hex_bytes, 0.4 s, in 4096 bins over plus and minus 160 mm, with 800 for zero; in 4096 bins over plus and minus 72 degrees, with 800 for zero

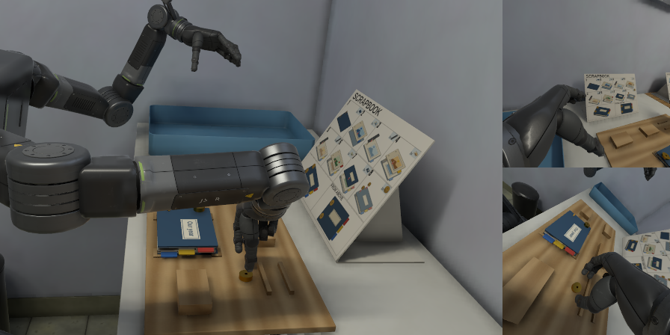R 35 456 766, 1 100 0, -17 0 99, 42, tips 15 18 124, 24 75 125, 6 75 125, -10 40 66, -22 39 59. L -73 229 1351, 33 66 -68, -94 28 -18, 96, tips 15 12 123, 21 -106 124, 4 -106 125, -13 -107 122, -28 -104 102. Base. Camera 521, 3 36 93, 100 -10 0

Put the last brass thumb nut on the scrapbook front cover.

7FF80D804800800800916800800800800800800800800800800800800800800800800800800800800800000800800800800800800800800800800800800800800800800800800
